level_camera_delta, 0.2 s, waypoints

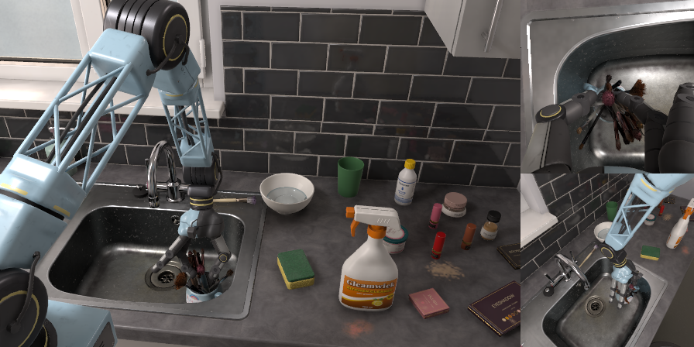R -159 923 926, -2 92 -38, -98 6 19, 34, tips 0 -30 176, 30 121 161, 0 27 178, -30 121 161. Camera 1930, 0 55 83, 100 1 0

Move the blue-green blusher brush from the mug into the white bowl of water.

R500510501500500500501t500500500i500503497m500500500r500503497
